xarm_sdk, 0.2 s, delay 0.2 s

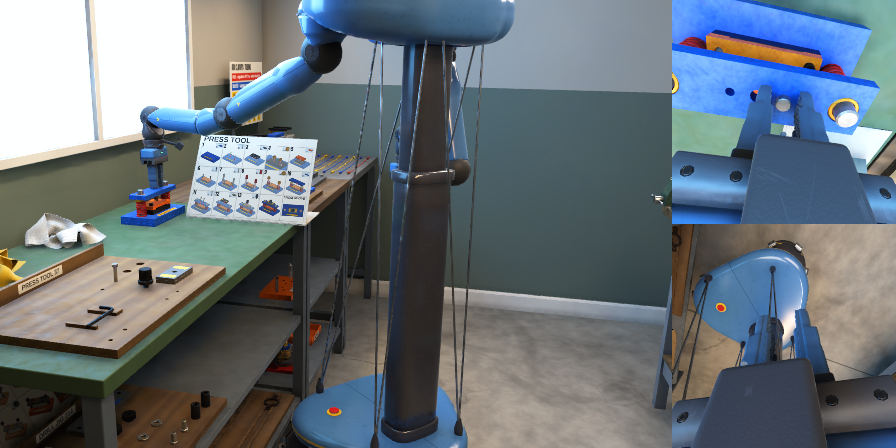R 250 -251 910, 0 0 -100, -21 -98 0, 21. L 639 504 961, -2 -1 -100, 68 -74 -1, 24. Base. Camera -1457 1227 1376, 80 -55 -24, -57 -82 2
right.set_servo_cartesian([249.9, -250.9, 910.1, -179.8, 0.0, -12.1])
right.set_gripper_position(193)
left.set_servo_cartesian([639.0, 503.7, 961.3, -179.7, 1.2, 42.5])
left.set_gripper_position(213)
base.move(0.0, 0.0, 0.0)

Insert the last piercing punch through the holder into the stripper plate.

left.set_servo_cartesian([639.2, 503.7, 966.6, -179.7, 1.1, 42.5])
left.set_gripper_position(221)
